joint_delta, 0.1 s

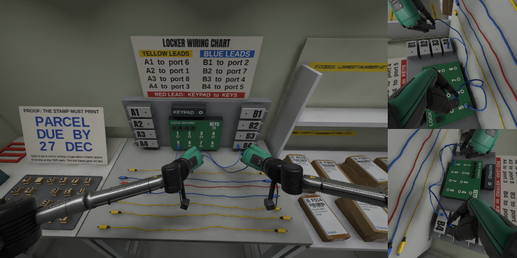R joints 65 68 -96 117 -8 -37 27, 519 -239 129, 69 -39 -61, 51 86 2, 1, tips 14 35 125, 16 58 127, 6 44 69, -10 41 61, -21 40 55. L joints 48 33 -78 104 -7 -53 8, 530 25 112, 73 32 -60, -41 91 -1, 2, tips 14 -31 125, 17 -54 126, 7 -43 68, -10 -41 61, -21 -40 55. Torso joints 322. Base. Head 0 36. Camera 111 0 610, 78 0 -63, 0 -100 0

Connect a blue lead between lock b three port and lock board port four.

R534506484459543629434499t501508499i501492498m500500500r500500500l500500500 L531486480496558560441498t501492498i500503498m500500500r500501500l500500500 B500500500 E501500
